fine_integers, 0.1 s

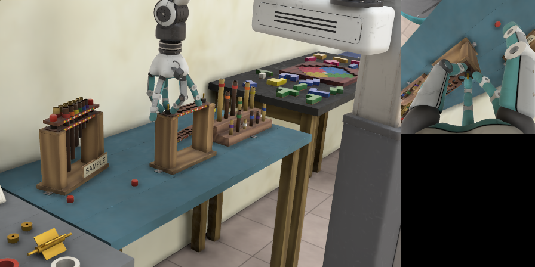R 488 174 795, 0 0 -100, 98 22 0, 19, tips 0 -17 146, 93 -30 143, 11 14 147, -10 15 146, -94 -30 143. Base. Camera -609 1001 1223, 71 -61 -34, -64 -77 5
48808,17440,79461,19608,24527,47,1917,0,-1730,14607,9324,-3039,14268,1058,1401,14695,-1035,1460,14579,-9361,-3020,14314,0,0,0

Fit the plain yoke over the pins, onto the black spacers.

48845,17436,81075,19609,24528,53,2036,0,-1771,14609,10712,-3486,13430,1157,1492,14696,-1055,1467,14600,-10598,-3413,13458,-4,-17,1
